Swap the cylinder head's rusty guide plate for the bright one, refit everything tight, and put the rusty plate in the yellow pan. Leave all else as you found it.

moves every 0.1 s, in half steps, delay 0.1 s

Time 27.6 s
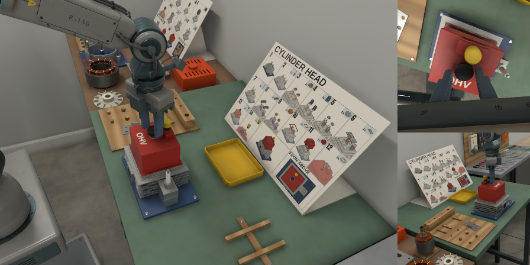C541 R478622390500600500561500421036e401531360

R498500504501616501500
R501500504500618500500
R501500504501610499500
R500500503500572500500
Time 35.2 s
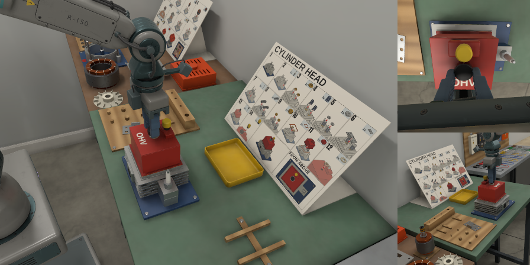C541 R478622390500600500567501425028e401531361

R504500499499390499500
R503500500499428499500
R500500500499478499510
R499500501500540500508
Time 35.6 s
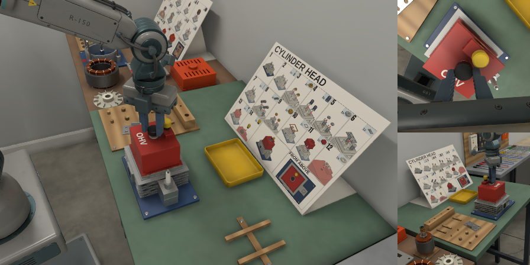C541 R478622390499600500595501467030e402531361

R497500503501588499500
R497500503501612499500
R497500503500616500500
R498500504500616500500
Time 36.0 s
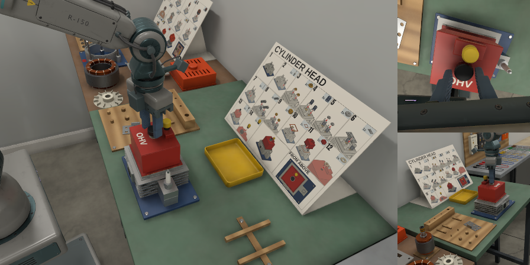C541 R478622390500600500553500415036e401531361

R498500504500618500500
R500500503500618500500
R500500503500610500500
R501500504500570500500
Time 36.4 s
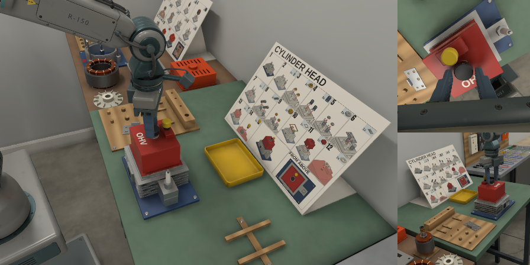C541 R478622391500600500475500403036e401531361

R500500500501522499479
R500500497500460500500
R500500497500414500500
R502500496500388500500
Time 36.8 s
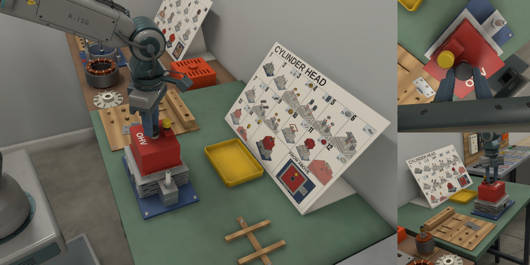C541 R478622391500600500491500400028e401531361

R502500496500382500500
R503500497500382500500
R503500497499382499500
R504500499499384499500
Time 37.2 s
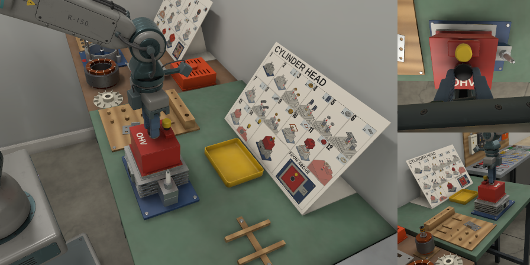C541 R478622390500600500567500426028e401531361

R504500499500390500500
R501500499500428500500
R500500500500478500510
R497500503500540500508
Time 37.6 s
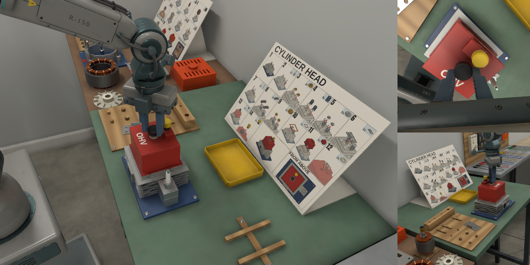C541 R478622390500600500595500467037e402531361

R497500503500588500500
R497500503500612500500
R497500503500616500500
R497500503500616500500
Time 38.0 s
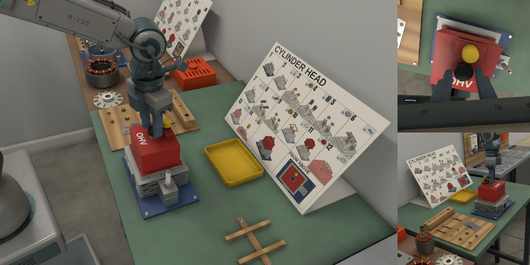C541 R478622390500600500553500415036e401531361

R500500503500618500500
R500500506501618499500
R501500504501610499500
R500500503501570501500
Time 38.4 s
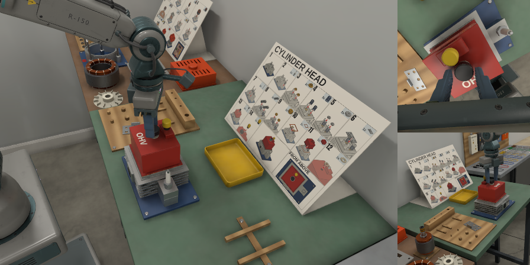C541 R478622391500600500475500403036e401531361

R500500500501528501500
hold
hold
hold
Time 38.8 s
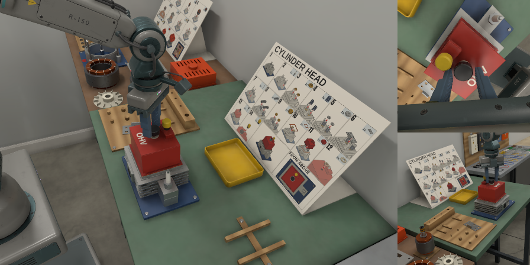C541 R478622391500600500463500407036e401531361

hold
R500500500499456499479
R500500497499410499500
R502500496500384500500
R502500496499384501500
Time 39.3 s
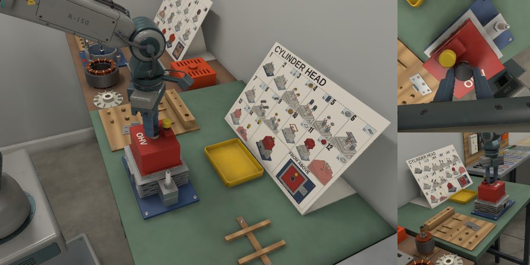C541 R478622391500600500502500400028e401531361

R502500496499384501500
R502500496499384499500
R503500497500382500500
R503500497500390500500
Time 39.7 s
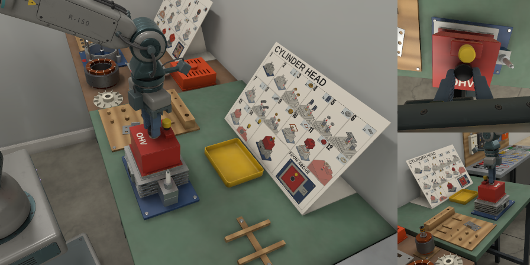C541 R478622390500600500574500433028e401531361

R504498499500428500500
R500494500
hold
hold
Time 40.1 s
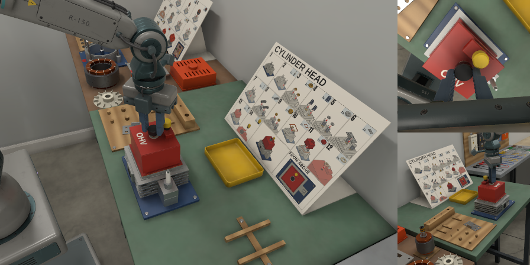C541 R478622390500600500595500469028e401531361

hold
R500482500
R500460500
R500432500
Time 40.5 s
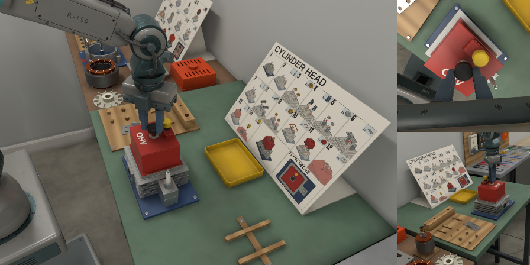C541 R478618390500600500595500469028e400531360

R500416500
R500406500
R500408503499502501500
R505424526499512501500
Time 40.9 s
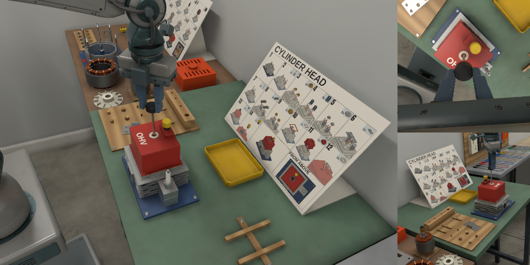C541 R478600390500600500595500468028e396530359

R510446551500524500500
R515480571500532500500
R516508578500538500500
R518528581500540500500
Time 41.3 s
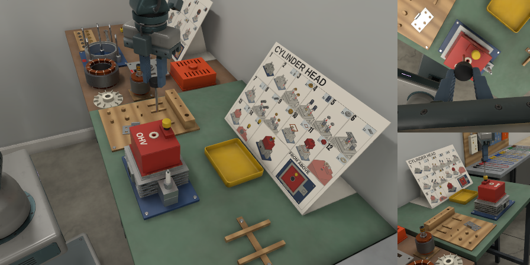C541 R481594402500600499586500449028e402531363

R517534583501540499500e549512526
R516536581501540499500
R517536580501540499500
R516536584503538500500
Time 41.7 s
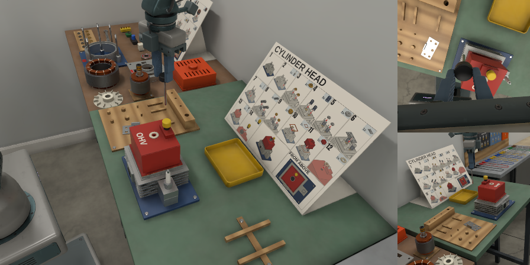C541 R484601419500600499569500427028e412534369

R516536584501538499500
R516536581500540500500
R516538581500540500500
R517538583503540500500
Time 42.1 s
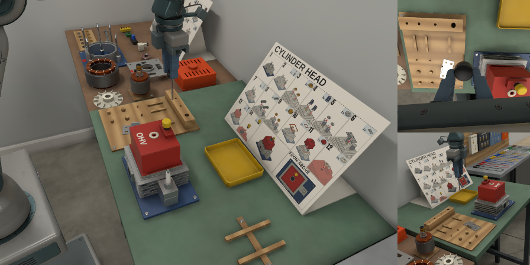C541 R488609436500600499546499411028e422539379

R517536583501540499500
R516534581500540500500
R516538578500538500500
R513548564501530499500
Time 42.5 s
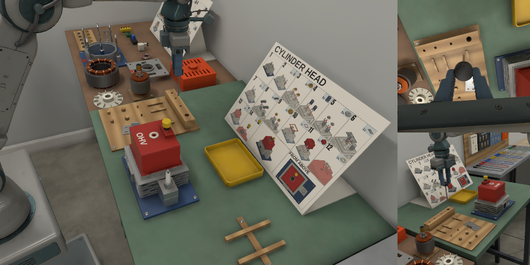C541 R491616452500600499520499402028e429547391

R511556547501522499500
R505552526501512499500
R501540510
R500522500
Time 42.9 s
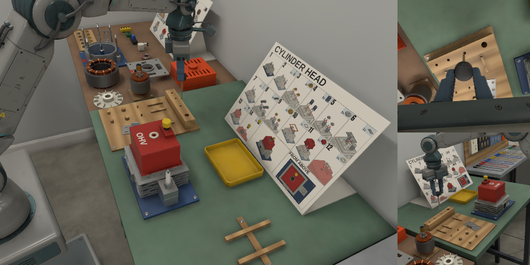C541 R492627459500600500510500400028e432552396

R500506497
hold
hold
hold
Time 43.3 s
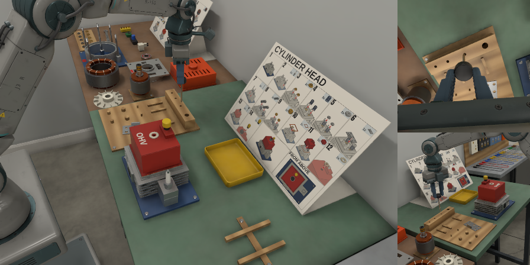C541 R492627459500600500510500400028e432552396

hold
R500502500
R499506499
R497510497
R497510497501502501500
